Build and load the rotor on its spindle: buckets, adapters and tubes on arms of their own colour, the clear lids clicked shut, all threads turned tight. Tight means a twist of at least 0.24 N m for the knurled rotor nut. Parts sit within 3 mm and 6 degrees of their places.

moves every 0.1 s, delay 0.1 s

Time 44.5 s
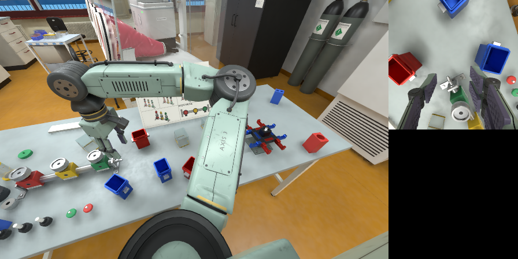C546 R431598323501600500476500403053e521545327 E483546

R448501480500531500500e445503509
R449501481500531501500e447501504
R449501481500531501500e446503501
R448501481500531501500e446507499
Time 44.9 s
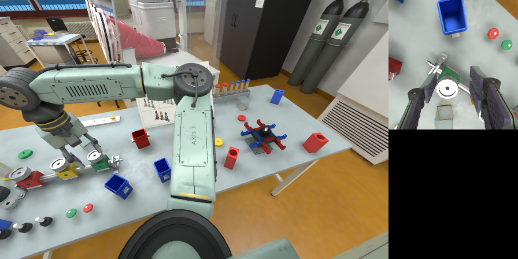C546 R409599314501600500435500424053e497545330 E483546

R447502480500531501500e448503494
R448502481500530501500e449495487
R449500481501529501500
R448500481501528501500
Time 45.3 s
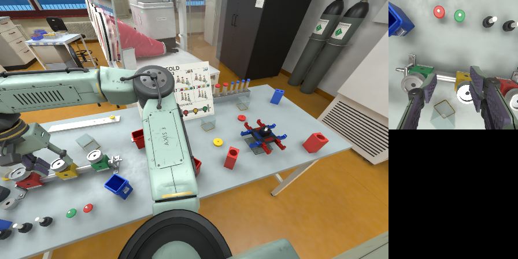C546 R389599307501600499411501454053e474546327 E483546

R448501482500526501500
R448502482500525501500e452500475
R449502481500523501500e453500471
R449501481501521501500e453503467
